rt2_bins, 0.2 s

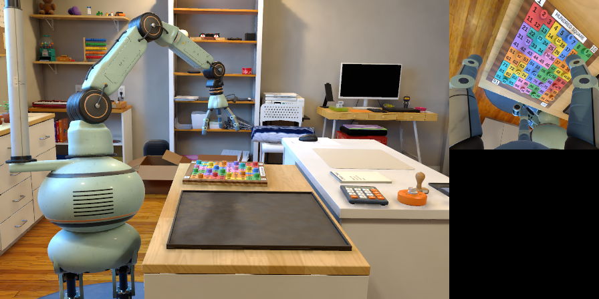R 195 -542 908, -4 -13 -99, -95 30 0, 142, tips 0 -82 147, 71 41 147, -71 41 147. Base. Camera -1521 -6 1197, 93 -30 -21, -30 -95 2

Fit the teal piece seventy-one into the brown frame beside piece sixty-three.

1 128 128 128 128 128 128 0 128 128 128 128 128 128 128 128 128 128 128 128
